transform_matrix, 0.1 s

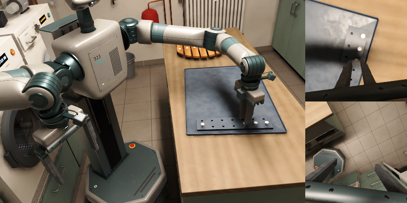R 403 -452 243, 0 0 -100, 0 -100 0, 128. L 718 149 56, 0 0 -100, 78 -62 0, 28. Base. Camera 901 -672 791, -51 62 -60, 82 56 -12
right matrix: 1.000 0.000 -0.002 0.403 0.000 -1.000 0.002 -0.452 -0.002 -0.002 -1.000 0.243; gripper: 0.128
left matrix: 0.620 0.785 0.001 0.718 0.785 -0.620 -0.002 0.149 -0.001 0.002 -1.000 0.056; gripper: 0.028
base: 0.000 0.000 0.000

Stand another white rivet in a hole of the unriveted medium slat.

right matrix: 1.000 0.000 -0.001 0.403 0.000 -1.000 0.001 -0.452 -0.001 -0.001 -1.000 0.243
left matrix: 0.613 0.790 0.000 0.719 0.790 -0.613 -0.001 0.149 -0.001 0.000 -1.000 0.038
